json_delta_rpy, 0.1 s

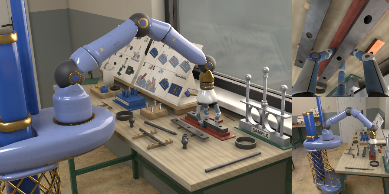R 617 -83 28, -1 -1 -100, 100 3 -1, 38, tips 0 -25 151, 21 19 149, -21 18 149. Base. Camera -398 -1481 710, 44 84 -31, 88 -47 -5

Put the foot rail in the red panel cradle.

{"arm": {"position": {"x": 0.2, "y": 0.1, "z": 6.2}, "grip": 0.29, "thumb": {"thumb_x": 0.0, "thumb_y": -1.0, "thumb_z": 0.2}, "index": {"index_x": 1.9, "index_y": 1.5, "index_z": 0.1}, "middle": {"middle_x": -1.6, "middle_y": 1.2, "middle_z": 0.3}}}
